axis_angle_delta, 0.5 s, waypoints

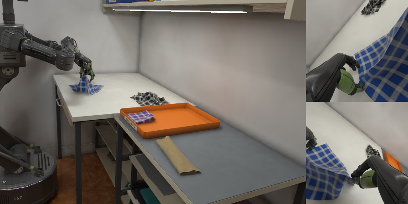R 454 -115 939, 3 -2 -100, 99 -14 3, 0, tips 14 39 125, 24 49 125, 7 51 126, -10 43 56, -22 42 51. L 499 87 844, 1 0 -100, -95 33 -1, 46, tips 15 -16 125, 24 -77 126, 6 -77 125, -10 -41 66, -21 -39 60. Base. Camera 141 -1862 1318, 41 86 -30, 91 -41 7

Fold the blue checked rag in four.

right position: 0.0 0.1 0.1; thumb: 0.3 2.1 -0.8; index: -0.3 -0.8 -0.3; middle: -0.1 -1.0 -0.5; ring: 0.0 0.0 0.0; little: 0.1 -0.1 0.1
left position: 0.0 -0.4 -2.8; rotation: -0.02 -0.15 -0.99 2.3; gripper: 4.5; thumb: 0.0 0.0 0.0; index: 0.0 0.0 0.0; middle: 0.1 0.1 0.0; ring: 0.0 0.1 0.0; little: 0.0 0.0 0.0
base: 0.0 0.0 0.0
